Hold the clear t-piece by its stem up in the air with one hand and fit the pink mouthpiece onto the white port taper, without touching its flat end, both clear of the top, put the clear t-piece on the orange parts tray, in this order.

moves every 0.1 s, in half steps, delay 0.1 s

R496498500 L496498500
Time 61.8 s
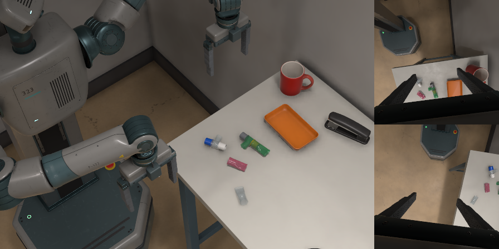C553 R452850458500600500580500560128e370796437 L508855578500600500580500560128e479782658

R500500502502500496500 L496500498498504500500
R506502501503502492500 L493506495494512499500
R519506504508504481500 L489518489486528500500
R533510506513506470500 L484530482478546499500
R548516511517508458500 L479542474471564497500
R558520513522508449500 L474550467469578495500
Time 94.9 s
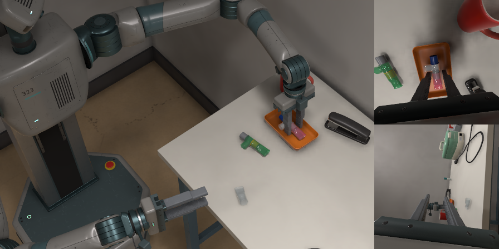C553 R488860461593502536498600500044e343883431 L560904548506600492583500556037e513831627

L480386502e496470504
L464374504e497468506
L444378506500500500500e495470511
L430396508e494478515
L435428510
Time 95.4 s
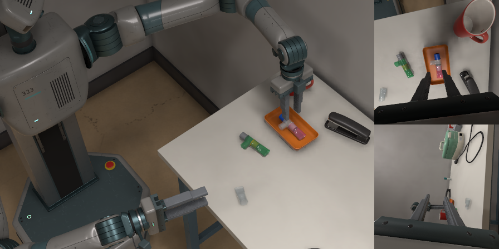C553 R488860461593502536498600500044e343883431 L555883548506599492583500556037e512826629

L449454508
hold
L484492502
L494496501
hold
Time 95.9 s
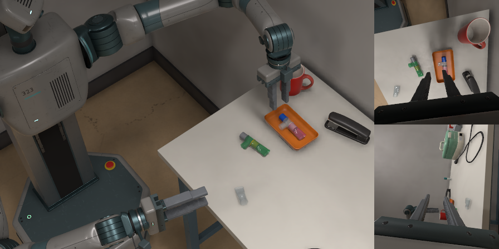C553 R488860461593502536498600500044e343883431 L546874549506600492583500556037e511825632

hold
hold
hold
hold
hold
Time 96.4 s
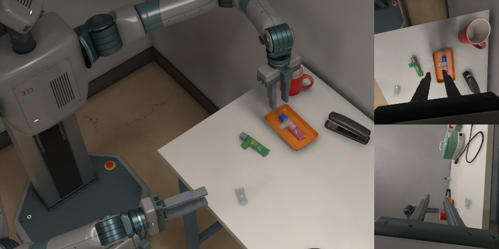C553 R488860461593502536498600500044e343883431 L546873549506600492583500556037e511825632

hold
hold
hold
hold
hold
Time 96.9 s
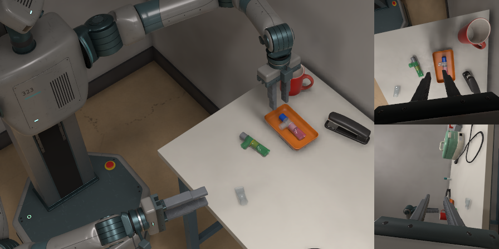C553 R488860461593502536498600500044e343883431 L546873549506600492583500556037e511825631

done
